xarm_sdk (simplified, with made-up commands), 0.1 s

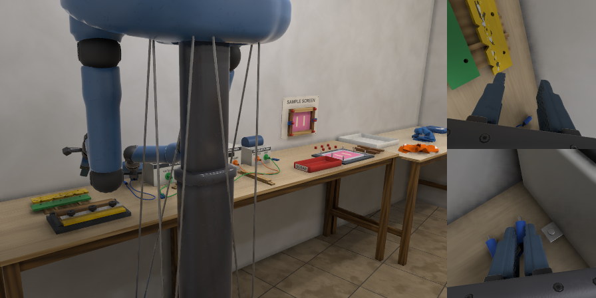R 649 -106 833, 66 -30 -69, -41 -91 0, 13. L 570 142 937, 73 -1 -68, 62 -40 67, 42. Base. Camera -936 561 1371, 77 -59 -23, -60 -80 1
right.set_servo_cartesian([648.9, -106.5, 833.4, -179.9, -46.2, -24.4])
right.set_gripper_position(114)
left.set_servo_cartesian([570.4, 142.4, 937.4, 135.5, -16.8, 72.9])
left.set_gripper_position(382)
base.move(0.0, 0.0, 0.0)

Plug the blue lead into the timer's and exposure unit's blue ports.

right.set_servo_cartesian([624.1, -111.3, 870.0, -179.8, -46.2, -24.4])
right.set_gripper_position(3)
left.set_servo_cartesian([583.1, 107.7, 939.0, 138.7, -24.9, 63.8])
base.move(0.0, -0.1, 0.0)
